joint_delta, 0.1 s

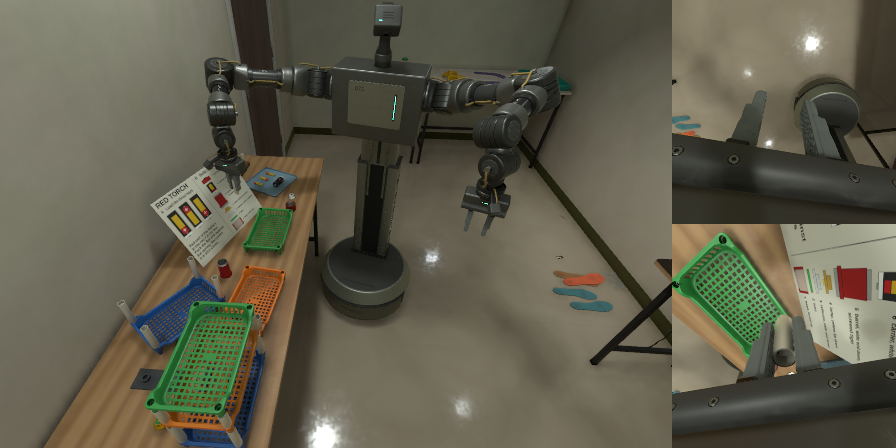R joints 109 57 -120 101 -74 7 140, 489 -450 231, 0 0 -100, -14 -99 0, 18. L joints 120 39 -128 82 -76 25 120, 577 413 335, 0 1 -100, -13 -99 -1, 36. Torso joints 811. Base. Camera 1368 256 943, -72 -24 -65, -32 95 1

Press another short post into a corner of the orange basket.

R501500500503498499501482 L502503501504499499501500 B559503564
